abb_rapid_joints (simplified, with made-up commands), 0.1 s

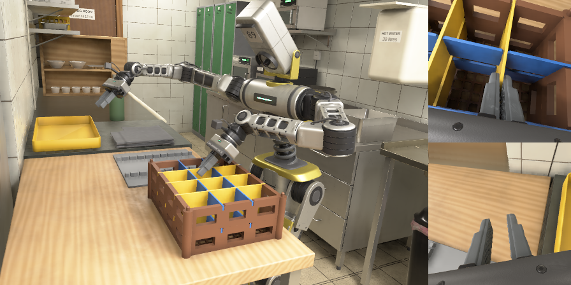R joints 125 76 -120 87 -79 44 -4, 573 -447 227, 75 16 -64, 21 -98 0, 20. L joints 83 46 -91 128 -140 73 75, 473 107 110, 68 -17 -71, -24 -97 0, 3. Torso joints 421. Base. Camera 1075 920 497, -60 -75 -28, -79 61 6
T_ROB_R: MoveAbsJ [124.7,75.7,-120.2,86.9,-79.2,44.0,-4.0], v10, fine, tool0;
T_ROB_R: g_MoveTo 20.4;
T_ROB_L: MoveAbsJ [83.4,46.3,-91.0,127.6,-139.9,73.0,74.8], v10, fine, tool0;
T_ROB_L: g_MoveTo 3.3;
Set_torso [421.5];
Set_base [0.0,0.0,0.0];

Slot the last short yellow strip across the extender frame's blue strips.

T_ROB_L: g_MoveTo 34.3;
Set_base [0.1,0.0,0.0];
